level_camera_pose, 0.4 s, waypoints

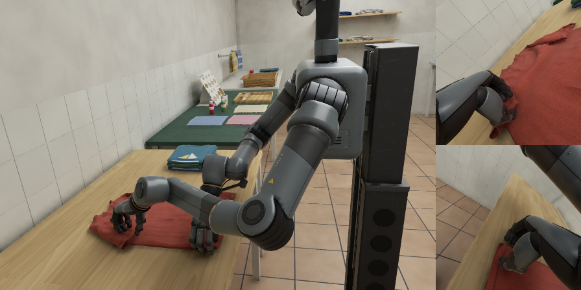R -58 567 776, 0 100 -1, -38 -1 -93, 38, tips 17 20 123, 26 74 125, 6 74 124, -15 74 121. L -307 554 860, -13 99 9, 81 16 -56, 26, tips 17 -26 123, 26 -69 124, 6 -69 125, -14 -68 121. Base. Camera 586, -2 33 94, 100 7 0
R486642444500600499462499407038t500500500i500500500m500500500r500500500 L423639465487599509581516444026t500500500i500500500m500500500r500500500 B500500500

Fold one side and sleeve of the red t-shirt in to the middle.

Rt500499500 L423639465486599510581517444028t500501500r500499500
